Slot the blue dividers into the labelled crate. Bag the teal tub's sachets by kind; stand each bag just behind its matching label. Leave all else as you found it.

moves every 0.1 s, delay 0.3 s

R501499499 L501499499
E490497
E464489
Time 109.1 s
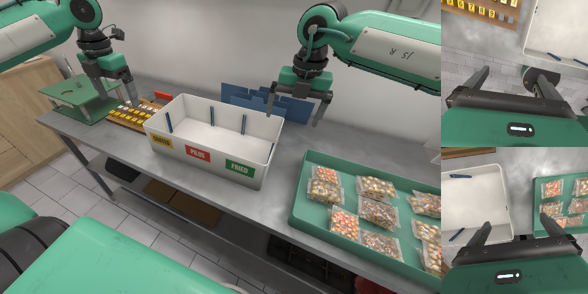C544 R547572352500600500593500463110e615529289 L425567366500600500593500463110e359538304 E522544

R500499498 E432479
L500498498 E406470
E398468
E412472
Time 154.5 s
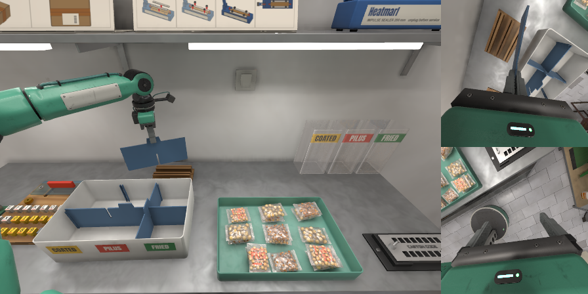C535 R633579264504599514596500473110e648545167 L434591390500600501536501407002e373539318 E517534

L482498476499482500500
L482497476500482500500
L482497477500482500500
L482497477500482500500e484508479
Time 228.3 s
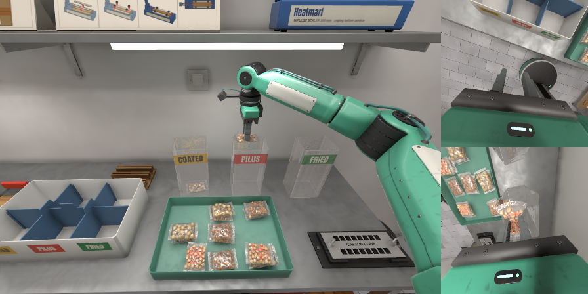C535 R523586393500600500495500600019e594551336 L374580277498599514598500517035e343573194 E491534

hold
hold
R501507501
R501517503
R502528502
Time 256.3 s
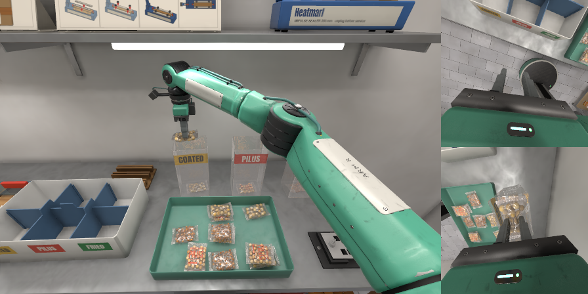C535 R465586395500600500489500599020e537548338 L374580276498599514598500517035e344573194 E491534

hold
hold
R501500499
hold
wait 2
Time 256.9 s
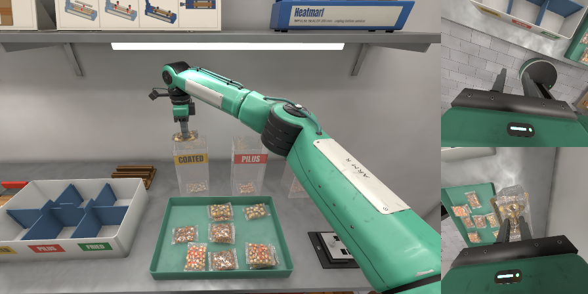C535 R465586395500600500489500599020e537548338 L374580276498599514598500517035e343573194 E491534

R503507498
R504516499
R504528499
R502535499
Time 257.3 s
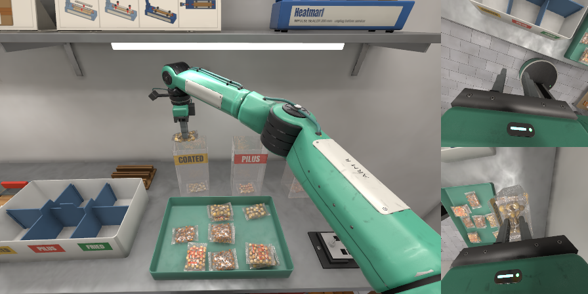C535 R465587395500600500489500599020e537548338 L374580276498599514598500517035e343573194 E491534

R501538499e502519501
R501534499e499517501
R501525498e499513500
R502518498500500500527
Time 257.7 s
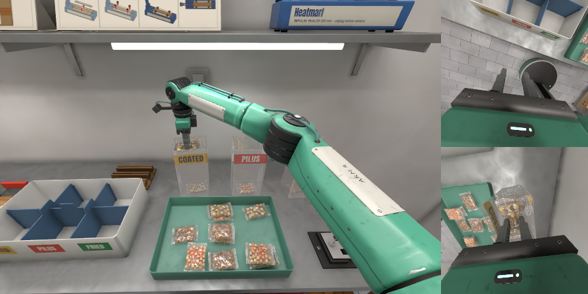C535 R465600395500600500489500599020e540555339 L374580277498599514598500517035e343573194 E491534

R502508499
hold
hold
hold
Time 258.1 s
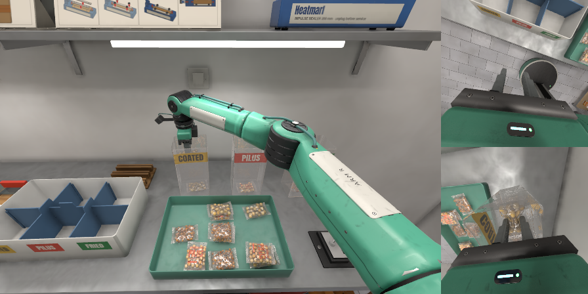C535 R465609395501600500489500599035e541559340 L374579276498599514598500517035e343572195 E491534

hold
R501495499
R501479499
R501460499
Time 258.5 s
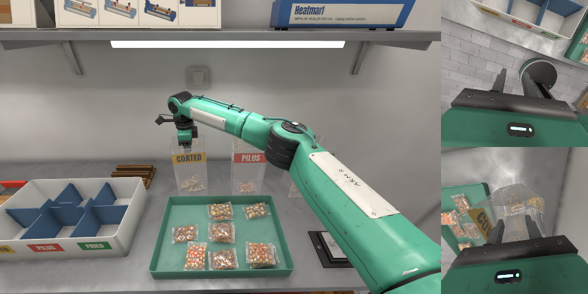C535 R465609395500600500489500599047e541559340 L374579276498599514598500517035e343572195 E491534

R502451497
R506453493
R518466482e525483503
R530481470500499500500e547491506
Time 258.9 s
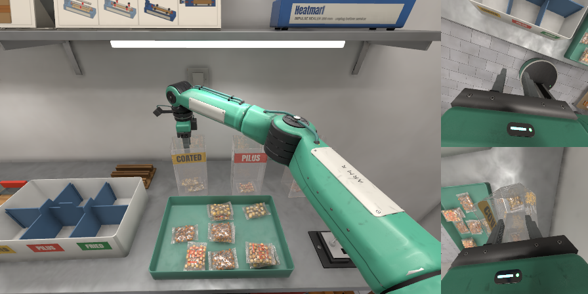C535 R465598395500600500489500599047e540555339 L374579276498599514598500517035e343572195 E491534

R539492462
R540499459499498501500
R538507459
R535516461499499500500
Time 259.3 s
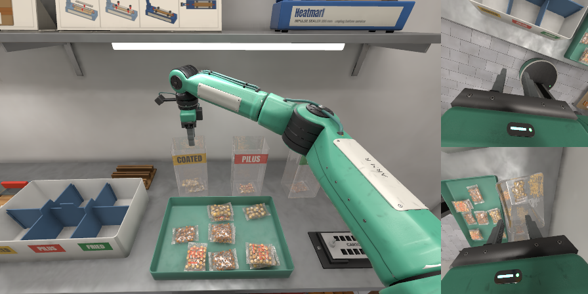C535 R474587386500600501488499599047e551549341 L374580277498599514598500517035e343572194 E491534

R529530467499499499500e538517496
R523542475499498500500
R518550481499498500500
R514552485
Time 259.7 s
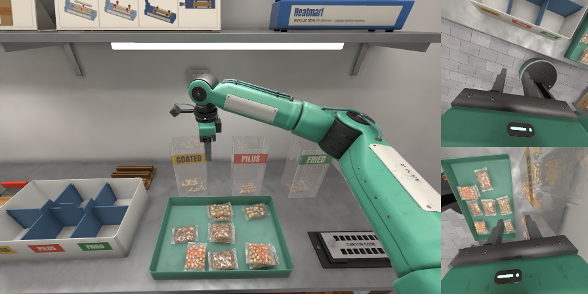C535 R489591370500600501486499599047e574553341 L374580277498599514598500517035e343573194 E491534

R513552486499499500500
R512551487500498500500e513525495
R511546488e511520495
R509537490500499500500
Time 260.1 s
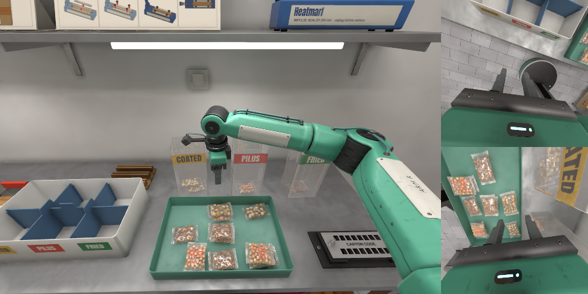C535 R496613363500600500484500599047e585564340 L374580277498599514598500517035e343573194 E491534

R507523494
R503510496
R501502498
R501500499
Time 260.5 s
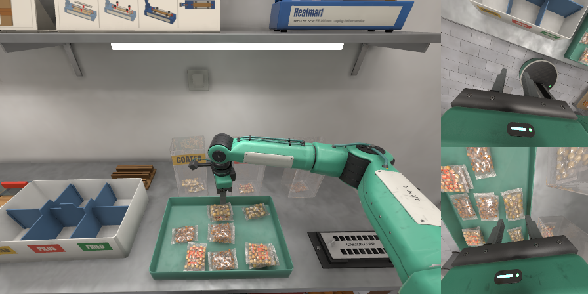C535 R500631359500600500482500598047e590573338 L374580277498599514598500517035e343573194 E491534

hold
hold
hold
hold
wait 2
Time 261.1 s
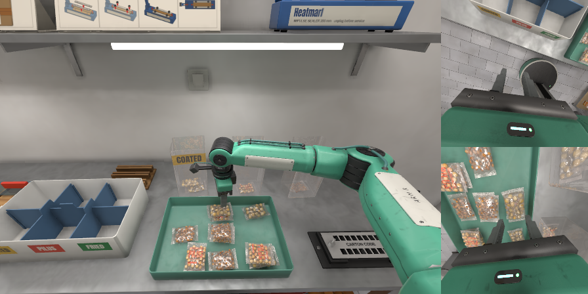C535 R500633359500600500482500598047e591575337 L374580277498599514598500517035e343573194 E491534

R498513500500503500500
R495526500500505500500
R495532499500504501500
R498528499
R500525499500501500500
R501520499
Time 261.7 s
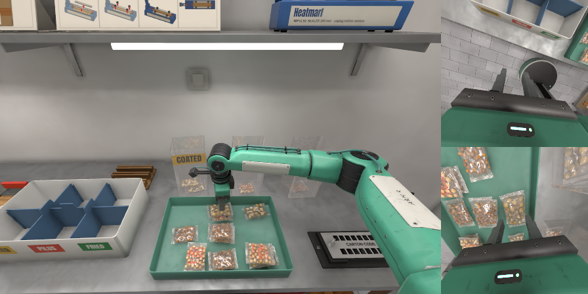C535 R499640359500600500486500599047e589578337 L374580277498599514598500517035e343573194 E491534

R501511499
R501504499
hold
R501499499
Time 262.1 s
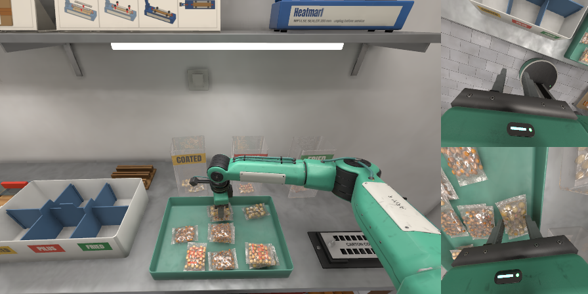C535 R498650359500600500488500599047e588584336 L374580277498599514598500517035e343573194 E491534

R501499499500500500490
R501499499500500500490
R501499499500500500490
R501499499500500501490
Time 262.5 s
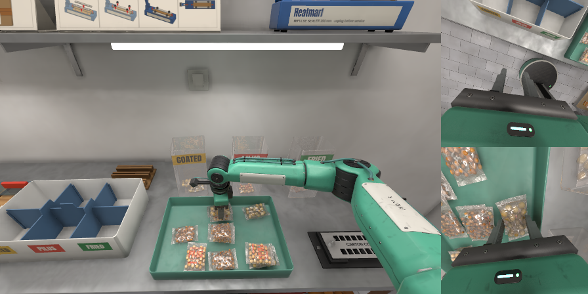C535 R498651359500600500488500599046e588585336 L374580277498599514598500517035e343573194 E491534

R501499499500500501490
R501500499500500500490
hold
hold
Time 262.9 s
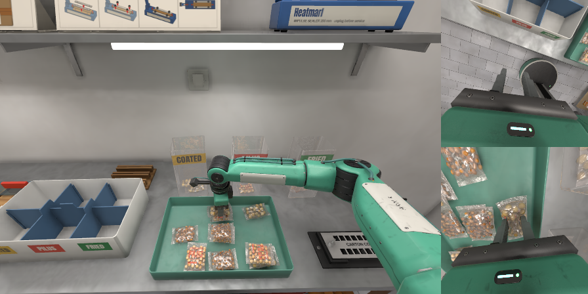C535 R498651359500600500488500599028e588585336 L374580277498599514598500517035e343573194 E491534

hold
hold
R501497499
R501486499500500500503e501491502
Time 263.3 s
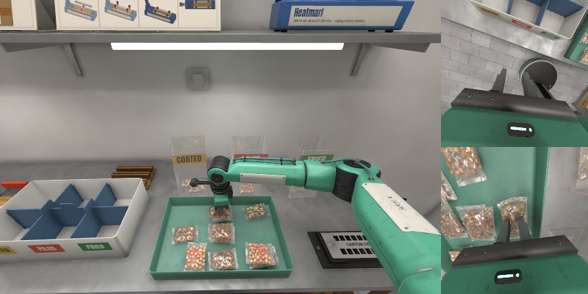C535 R498651359500600500488500599019e588585336 L374580277498599514598500517035e343573194 E491534

R501473500e502485503
R500465501e499482504
R499460502500500500497
R497455504
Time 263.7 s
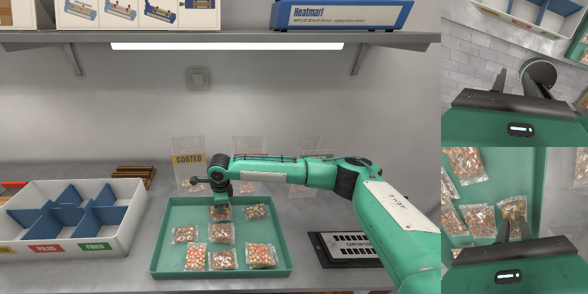C535 R498647359500600500488500599022e588583336 L374580277498599514598500517035e343573194 E491534

R494451507
R492449509
R492449509e489472505
R493448509
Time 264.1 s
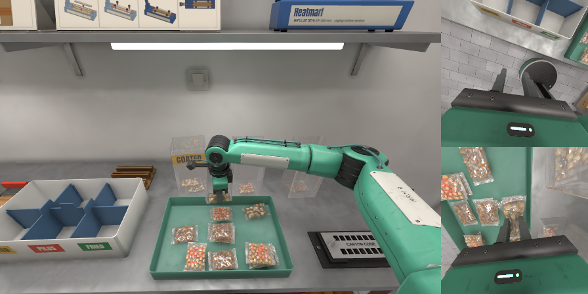C535 R497629360500600500488500599019e588575338 L374580277498599514598500517035e343573194 E491534

R493448509
R492449510500501500500
R490451512
R484457518
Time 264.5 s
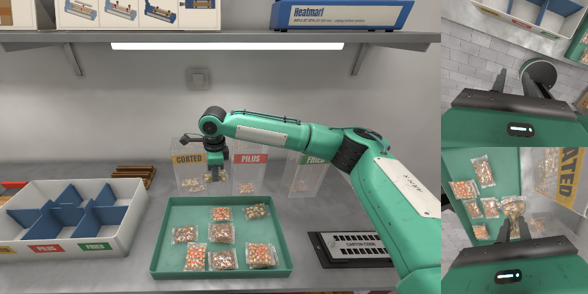C535 R493608364500600500488500599019e583563340 L374580277498599514598500517035e343573194 E491534

R478466526
R472480533
R469493536e452490501
R468501538e446493499
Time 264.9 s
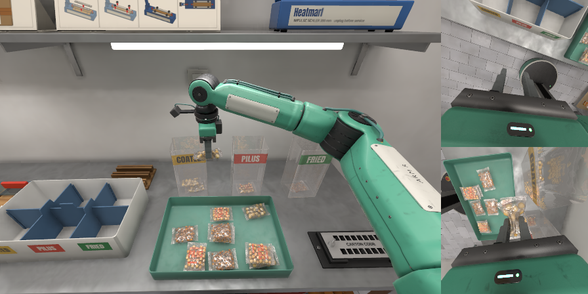C535 R487588371500600500488500599019e575554341 L374580277498599514598500517035e343573194 E491534

R468502537e444494495
R473502531
R480501523
R491501513
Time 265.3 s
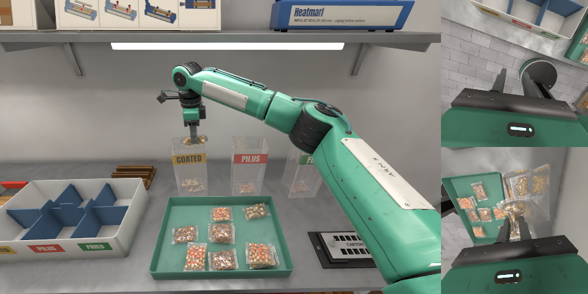C535 R473585387500600499488501599019e555548341 L374580277498599514598500517035e343572194 E491534

hold
hold
R502500499
hold
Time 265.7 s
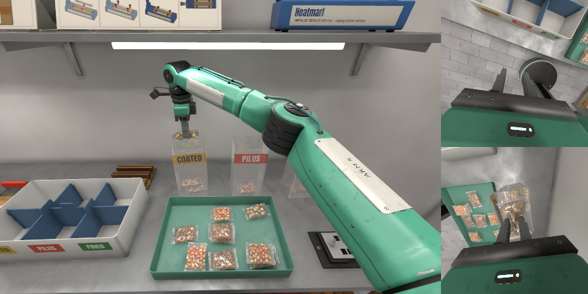C535 R466586395500600499488501599019e538547338 L374580276498599514598500518035e344572194 E491534

hold
R500500498
hold
hold
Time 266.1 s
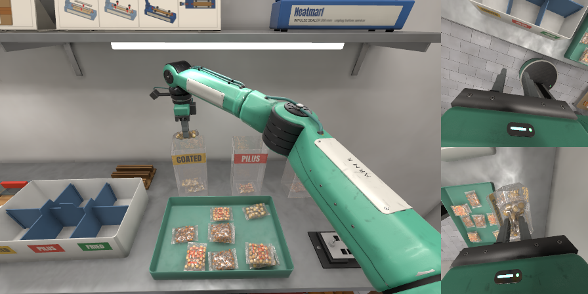C535 R465586395500600500488500599019e538547338 L374580276498599514598500517035e343572194 E491534

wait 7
R501500499
R502507499
R503516499500499500500
R503528499
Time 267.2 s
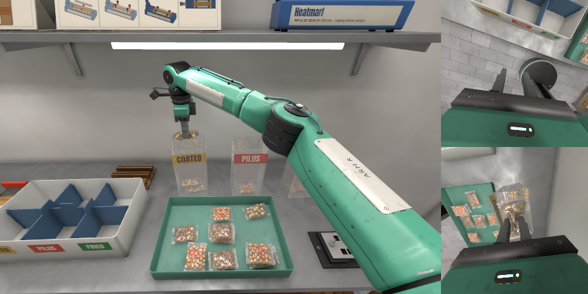C535 R465586395500600500488500599019e538547338 L374580276498599514598500517035e343573194 E491534

R503535500
R502538499
R501534499
R501527498e500513500
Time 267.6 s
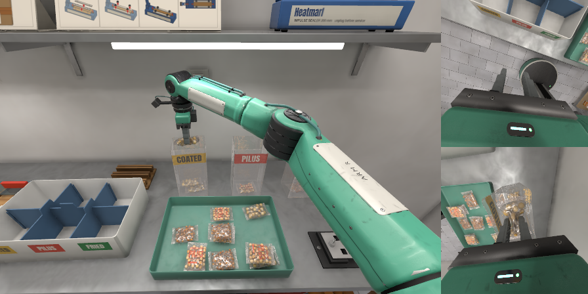C535 R466595395500600500488500599019e539551339 L374580277498599514598500517035e343573194 E491534

R501518498500500500529
R501508499
R501502499
hold
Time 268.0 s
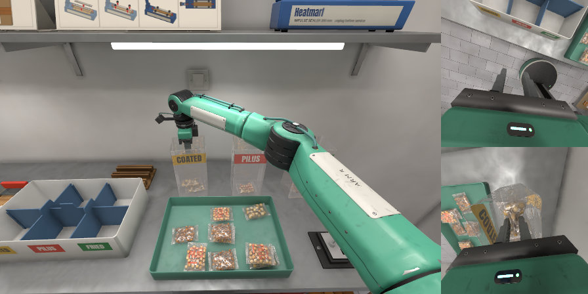C535 R466609395500600500488500599019e541560340 L374580276498599514598500517035e343573194 E491534

hold
hold
R502496499
R501480499
